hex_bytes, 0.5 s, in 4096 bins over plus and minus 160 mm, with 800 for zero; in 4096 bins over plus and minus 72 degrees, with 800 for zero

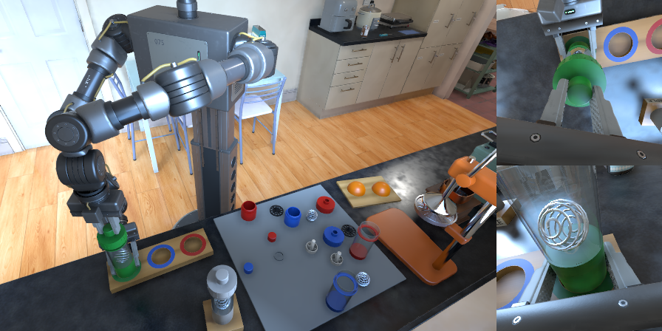R -325 795 451, 40 35 -85, -90 0 -43, 56. L -326 613 452, 0 100 0, 100 0 3, 28. Base. Camera 835, 3 65 76, 100 -5 0

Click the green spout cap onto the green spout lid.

80080080080080080095980580787B800800800D1F800800800
